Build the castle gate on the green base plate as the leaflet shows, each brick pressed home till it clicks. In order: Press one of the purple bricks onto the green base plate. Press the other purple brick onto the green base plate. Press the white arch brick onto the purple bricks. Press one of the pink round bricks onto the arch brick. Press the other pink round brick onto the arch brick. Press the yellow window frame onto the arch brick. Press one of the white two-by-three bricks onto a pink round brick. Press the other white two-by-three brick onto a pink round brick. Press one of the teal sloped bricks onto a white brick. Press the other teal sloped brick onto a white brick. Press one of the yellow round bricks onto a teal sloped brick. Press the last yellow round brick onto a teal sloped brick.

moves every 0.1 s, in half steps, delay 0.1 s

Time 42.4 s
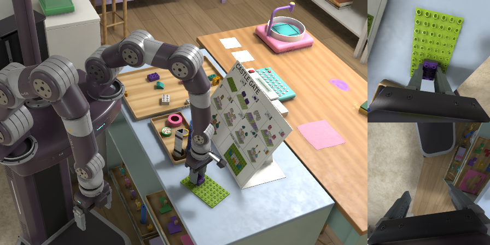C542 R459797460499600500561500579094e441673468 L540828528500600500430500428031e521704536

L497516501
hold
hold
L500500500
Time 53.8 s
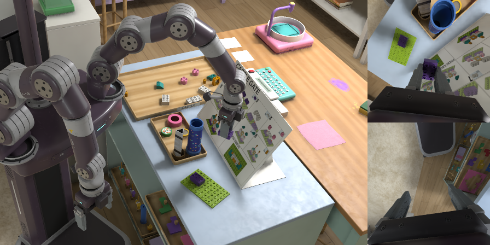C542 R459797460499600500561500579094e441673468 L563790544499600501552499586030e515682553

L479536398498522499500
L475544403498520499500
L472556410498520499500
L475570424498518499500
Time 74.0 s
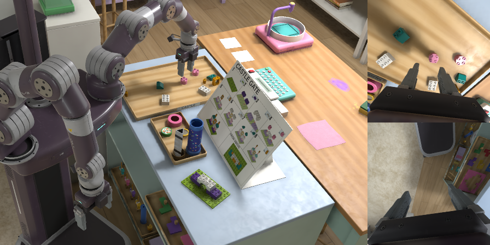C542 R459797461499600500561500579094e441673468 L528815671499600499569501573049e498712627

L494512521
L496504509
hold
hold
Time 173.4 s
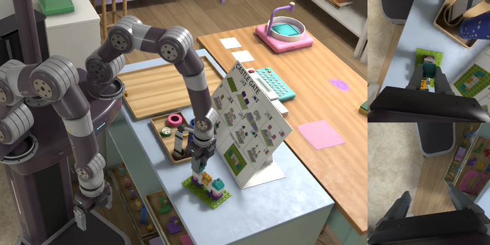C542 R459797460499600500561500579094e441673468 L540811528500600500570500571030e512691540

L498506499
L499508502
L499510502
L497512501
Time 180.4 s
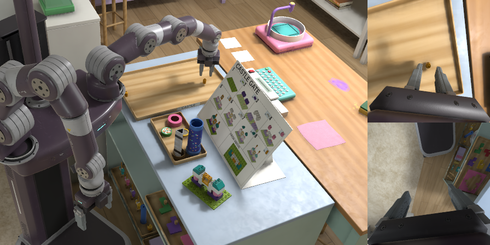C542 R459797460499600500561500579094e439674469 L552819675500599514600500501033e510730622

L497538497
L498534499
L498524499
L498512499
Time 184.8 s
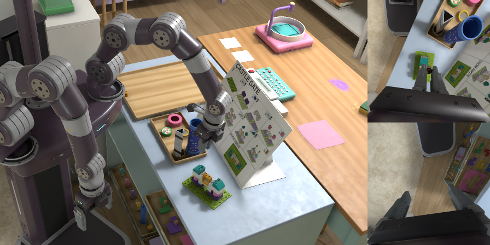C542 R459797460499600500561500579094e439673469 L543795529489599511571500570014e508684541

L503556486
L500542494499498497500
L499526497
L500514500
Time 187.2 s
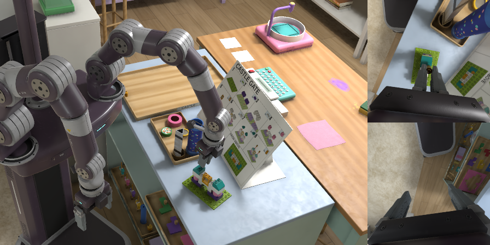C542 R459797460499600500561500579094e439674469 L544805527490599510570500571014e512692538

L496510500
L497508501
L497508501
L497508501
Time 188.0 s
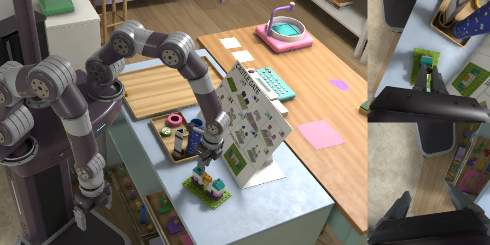C542 R459797460499600500561500579094e439674469 L544808527490599510570500571014e513694538

L497506501
hold
hold
L497498501
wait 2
L498498499500500500518
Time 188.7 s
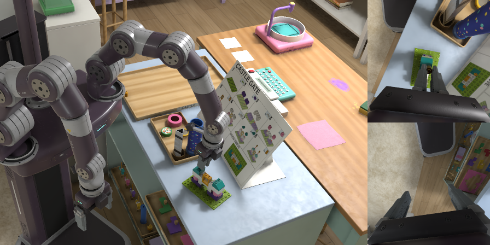C542 R459797460499600500561500579094e439674469 L544808527490599510570500571014e513694538

hold
hold
hold
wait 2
L497474501
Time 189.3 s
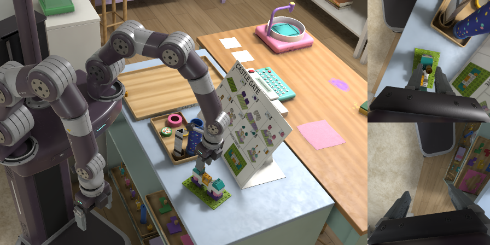C542 R459797460499600500561500579094e439673469 L544808527490599510570500571032e513694538

L497448503
L495426509500498500500
L489414517500496500500
L481414540499490502500
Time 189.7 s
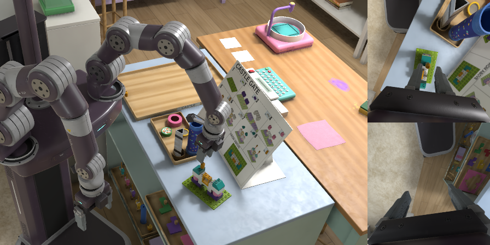C542 R459797460499600500561500579094e439673469 L543794529490599510569500572032e507683541

L472422562499484502497
L465442581502478501500
L459464591502474501500
L454480598500474500500
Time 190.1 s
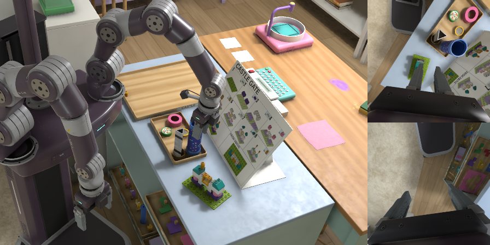C542 R459797460499600501561500579094e439674469 L536781545489599507557500582029e498672553

L452490599500474500500
L450500599501472498500
L449508600501472498500
L446514597501472498500
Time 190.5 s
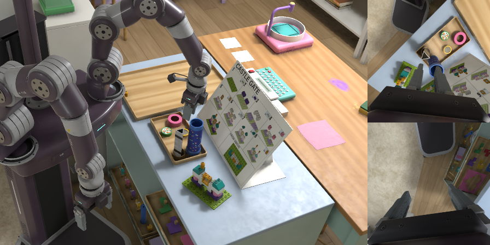C542 R459797460499600501561500579094e439674469 L526781567490599503539501592029e490668564

L445516595501474496500
L443520594501474496500
L442524591501474496500
L441526589501474496500
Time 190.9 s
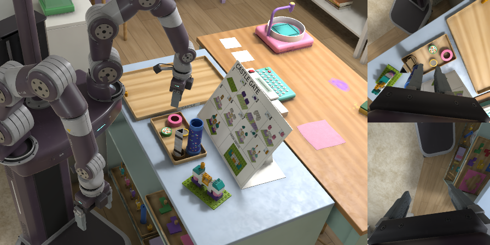C542 R459797460499600501561500579094e439674469 L514786587493600500520501598029e486668575

L437528587503474497500
L435530587503474497500
L432532583503474497500
L431536581503474497500
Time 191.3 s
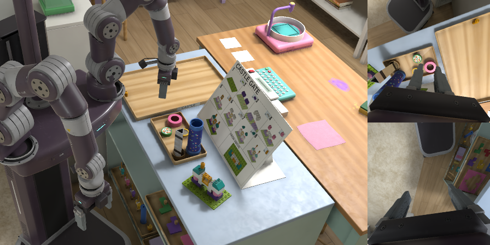C542 R459797460499600501561500579094e439674469 L501792605496600499501501600029e482671587

L432536579503474497500
L430538578503474499500
L429540576503474499500
L427542573504474500500
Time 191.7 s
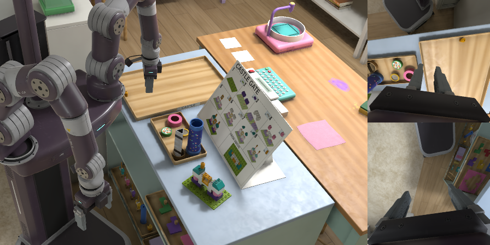C542 R459797460499600500561500579094e439674469 L486801622499600498481502598029e476678603

L428542571504476500500
L429546569503476499500
L430548567502476501500
L441544555503480503500
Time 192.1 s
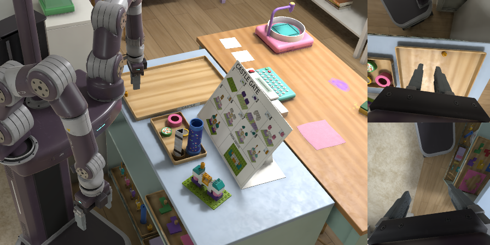C542 R459797460499600500561500579094e439674469 L472811637501600498464502593029e467688616

L458536538503486503500
L474524522502492501500
L485516511502496501500
L492508503
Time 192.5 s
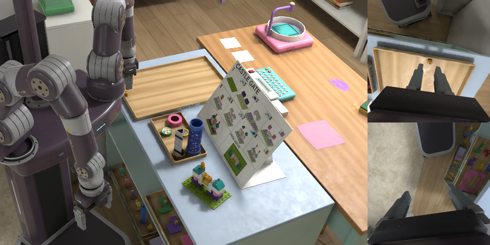C542 R459797460499600500561500579094e439674469 L465818643500600499457501590029e463694622

hold
hold
hold
hold
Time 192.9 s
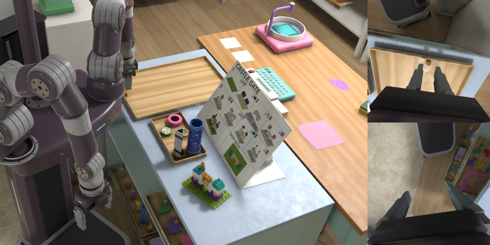C542 R459797460499600500561500579094e439674469 L465818643500600499457500590029e463694622

L501498498
L501498496
hold
hold
hold
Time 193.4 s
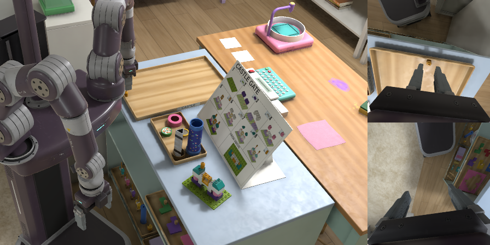C542 R459797460499600500561500579094e439674469 L466818643500600499457500590029e463694622

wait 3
L502516501
L504534501
L503538499
L501536498
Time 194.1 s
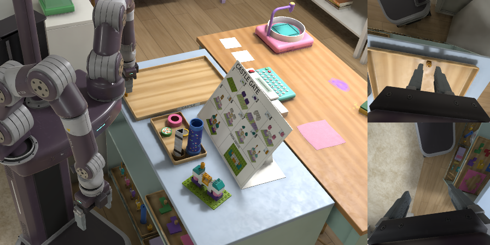C542 R459797461499600500561500579094e439674469 L466824643500600499457501590029e464699624

L499526497
L499514497
hold
hold
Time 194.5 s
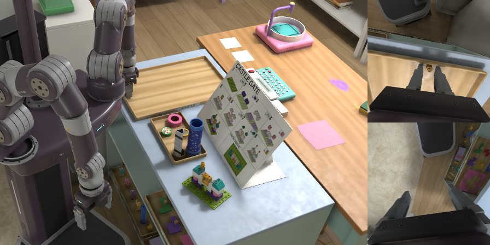C542 R459797460499600500561500579094e439674469 L466828643500600499457500590029e464703626

L500498500500500500470
hold
L499498497
hold
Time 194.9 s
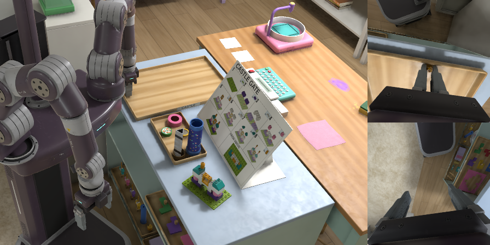C542 R459797461499600500561500579094e439674469 L466828644500600499457501590014e464703626

hold
hold
L501476498
L501450496
L513430483500504500500
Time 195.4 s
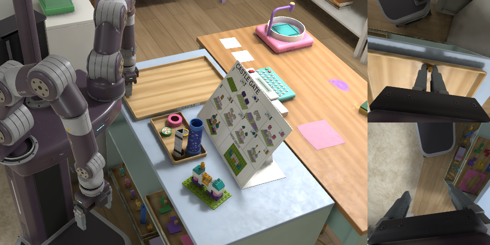C542 R459797461499600500561500579094e439674469 L466825643500600500457500590014e464698624

L529422468500508500500
L546424451500514500500
L557432440498518499500
L563440434498520499500
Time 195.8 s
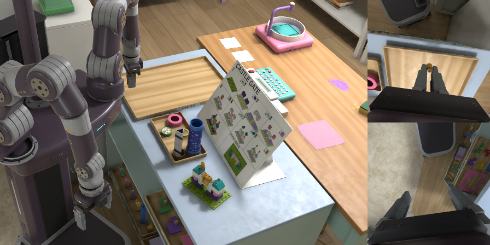C542 R459797460499600500561500579094e439674469 L474809636499600501464499593014e469683612

L567446429498520499500
L569450426496522499500
L568454423496522499500
L568458423496522499500
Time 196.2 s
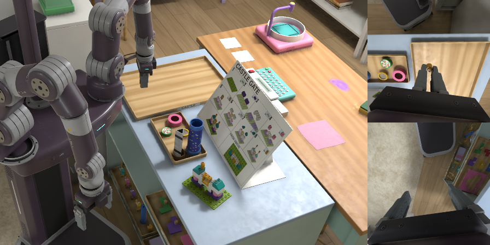C542 R459797460499600500561500579094e439674469 L488797621499600501479499598014e477673597

L568460421496522499500
L568462421497522497500
L567464419497522497500
L566466416496524499500
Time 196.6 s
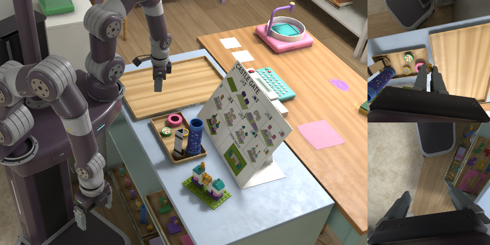C542 R459797460499600500561500579094e439674469 L503789604499600501495499600014e481668583

L564470415498524499500
L563472413496524499500
L564474411496522499500
L562476410496522499500
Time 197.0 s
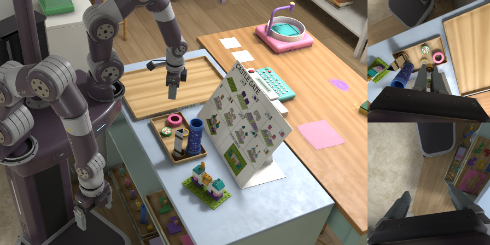C542 R459797460499600500561500579094e439674469 L517782586499600501513499599014e484665572

L558478409496524499500
L556480408496524499500
L557484406496524499500
L556488404498524499500
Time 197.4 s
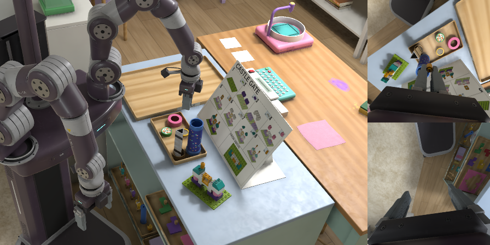C542 R459797460499600500561500579094e439674469 L530778567499600501530499595014e489666564

L554492403498524499500
L552496402496524499500
L550500403496524499500
L548506403498524499500
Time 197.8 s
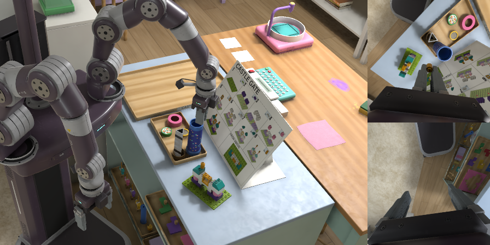C542 R459797460499600500561500579094e439674469 L542777546499600501547499588014e497670554

L548514403498524499500
L545524404496522499500
L543536409496522499500
L537554420498520499500
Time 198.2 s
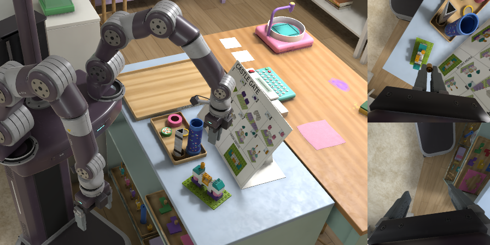C542 R459797460499600500561500579094e439674469 L553781525499600501561500579014e506679543

L531570430499516497500
L520576452499512497500
L511572476
L504558491
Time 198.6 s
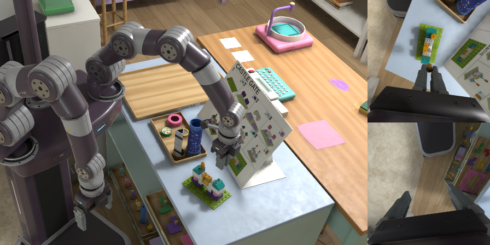C542 R459797460499600500561500579094e439673469 L559797513499600501570500572014e514693535

L499542497
L498526499
L498514499
hold
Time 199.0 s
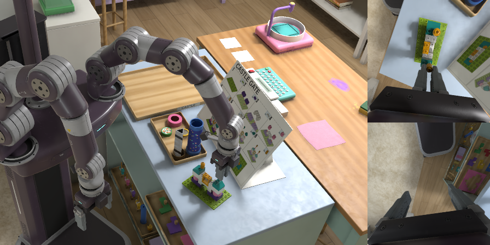C542 R459797460499600500561500579094e439673469 L559805512499600501570500572014e516697533

hold
L497498501
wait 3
L497498501
hold
hold
L497498501
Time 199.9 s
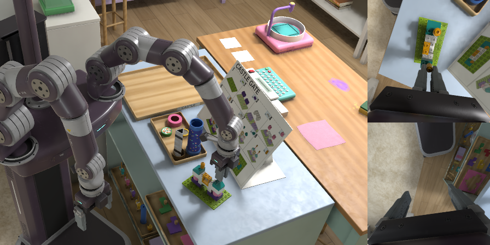C542 R459797460499600500561500579094e439673469 L559806512500600501570500572014e516697533

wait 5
L499502502
L500510500
L501514498
L498510499
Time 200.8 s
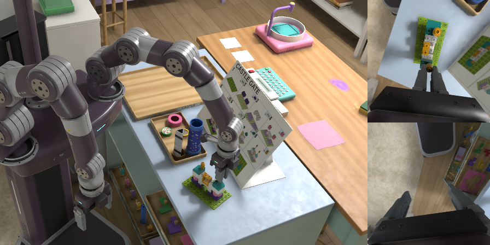C542 R459797460499600500561500579094e439673469 L559808512499600501570500572014e517699533

L497508501
L497508501
L497508501
L497506501
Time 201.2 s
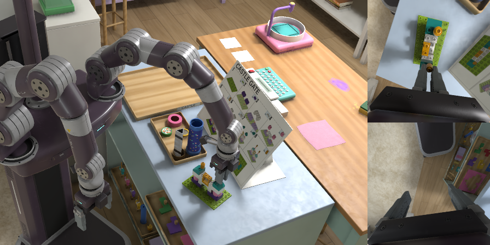C542 R459797460499600500561500579094e439673469 L559809512500600501570500572014e517700533

L497506501
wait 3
L497500501
hold
hold
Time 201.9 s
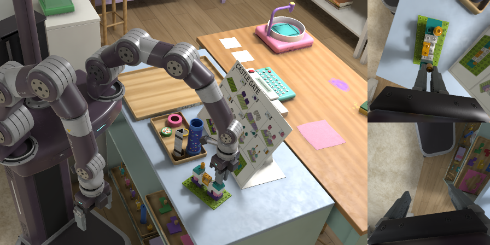C542 R459797460499600500561500579094e439674469 L559809512500600501570500572014e517700533

L497500501498502499518
hold
L498498499500500500500
hold
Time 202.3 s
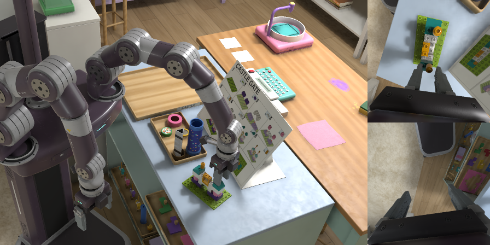C542 R459797460499600500561500579094e439673469 L559809512500600500570500571032e517700533

L497498501
hold
hold
hold
L498478499
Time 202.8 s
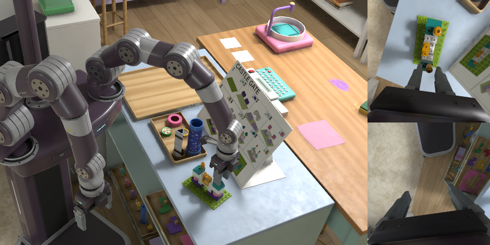C542 R459797460499600500561500579094e439673469 L559809512500600500570500571032e517700533

L498456499500500500540
L496436500500500500540
L493420502500500500540
L483414504500500500529
